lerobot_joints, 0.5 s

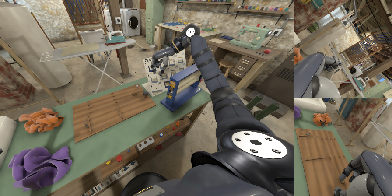R joints 57 52 -19 94 94 -96 -15, 525 -289 297, -6 19 -98, 64 76 11, 6, tips 15 30 124, 16 60 124, 6 43 74, -10 40 66, -21 39 59. L joints -22 14 42 138 81 -37 56, 414 340 290, 67 -72 17, -73 -68 -3, 96, tips 15 12 123, 21 -106 124, 4 -106 125, -13 -107 122, -28 -104 102. Torso joints 650. Base. Head -26 46. Camera 123 -35 583, 63 -30 -72, -43 -90 0
{"right_j1.pos": 56.8, "right_j2.pos": 51.5, "right_j3.pos": -18.8, "right_j4.pos": 94.0, "right_j5.pos": 94.0, "right_j6.pos": -95.8, "right_j7.pos": -15.2, "right_grip.pos": 7, "right_thumb_x.pos": 15.2, "right_thumb_y.pos": 30.2, "right_thumb_z.pos": 123.6, "right_index_x.pos": 15.7, "right_index_y.pos": 59.7, "right_index_z.pos": 124.3, "right_middle_x.pos": 6.1, "right_middle_y.pos": 43.3, "right_middle_z.pos": 73.6, "right_ring_x.pos": -9.7, "right_ring_y.pos": 40.2, "right_ring_z.pos": 65.5, "right_little_x.pos": -21.5, "right_little_y.pos": 39.4, "right_little_z.pos": 59.4, "left_j1.pos": -21.9, "left_j2.pos": 13.8, "left_j3.pos": 42.0, "left_j4.pos": 138.5, "left_j5.pos": 80.9, "left_j6.pos": -37.0, "left_j7.pos": 55.7, "left_grip.pos": 100, "left_thumb_x.pos": 15.0, "left_thumb_y.pos": 12.0, "left_thumb_z.pos": 123.1, "left_index_x.pos": 21.1, "left_index_y.pos": -105.6, "left_index_z.pos": 124.2, "left_middle_x.pos": 4.0, "left_middle_y.pos": -106.2, "left_middle_z.pos": 125.3, "left_ring_x.pos": -12.5, "left_ring_y.pos": -106.9, "left_ring_z.pos": 121.5, "left_little_x.pos": -28.1, "left_little_y.pos": -104.4, "left_little_z.pos": 102.2, "t1.pos": 650.0, "forward.pos": 0.0, "left.pos": 0.0, "turn_left.pos": 0.0, "pan.pos": -25.8, "tilt.pos": 45.7}

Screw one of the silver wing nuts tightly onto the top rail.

{"right_j1.pos": 54.5, "right_j2.pos": 39.9, "right_j3.pos": -25.1, "right_j4.pos": 99.5, "right_j5.pos": 90.7, "right_j6.pos": -90.5, "right_j7.pos": -25.9, "right_grip.pos": 8, "right_thumb_x.pos": 14.5, "right_thumb_y.pos": 30.9, "right_thumb_z.pos": 124.0, "right_index_x.pos": 14.9, "right_index_y.pos": 62.3, "right_index_z.pos": 125.3, "right_middle_x.pos": 6.1, "right_middle_y.pos": 43.5, "right_middle_z.pos": 73.8, "right_ring_x.pos": -9.9, "right_ring_y.pos": 40.1, "right_ring_z.pos": 65.8, "right_little_x.pos": -21.1, "right_little_y.pos": 39.4, "right_little_z.pos": 59.7, "left_j1.pos": -21.9, "left_j2.pos": 13.9, "left_j3.pos": 42.1, "left_j4.pos": 138.4, "left_j5.pos": 80.9, "left_j6.pos": -37.0, "left_j7.pos": 55.7, "left_grip.pos": 100, "left_thumb_x.pos": 15.0, "left_thumb_y.pos": 12.0, "left_thumb_z.pos": 123.1, "left_index_x.pos": 21.1, "left_index_y.pos": -105.6, "left_index_z.pos": 124.2, "left_middle_x.pos": 4.0, "left_middle_y.pos": -106.2, "left_middle_z.pos": 125.3, "left_ring_x.pos": -12.6, "left_ring_y.pos": -106.9, "left_ring_z.pos": 121.5, "left_little_x.pos": -28.1, "left_little_y.pos": -104.4, "left_little_z.pos": 102.2, "t1.pos": 650.0, "forward.pos": 0.1, "left.pos": 0.0, "turn_left.pos": 0.0, "pan.pos": -25.7, "tilt.pos": 45.7}
